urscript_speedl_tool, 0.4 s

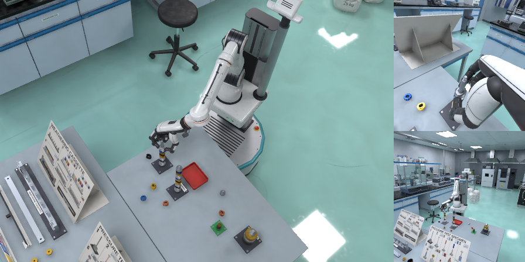R -55 1631 938, -18 91 -38, -91 0 42, 13, tips 25 41 154, 25 88 157, 9 64 89, -14 61 79, -31 59 72. Base. Camera 1805, 6 84 54, 100 -8 0

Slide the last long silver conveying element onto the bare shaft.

speedl(in_tool([-0.003, 0.000, 0.005, 0.00, 0.00, 0.00]), a=5)
rq_move(216)
set_thumb([-0.002, -0.018, 0.002])
set_index([-0.001, 0.020, 0.001])
set_middle([0.000, -0.003, 0.007])
set_ring([0.001, -0.001, 0.006])
set_little([0.001, -0.002, 0.005])
set_base([0.000, 0.000, 0.000])
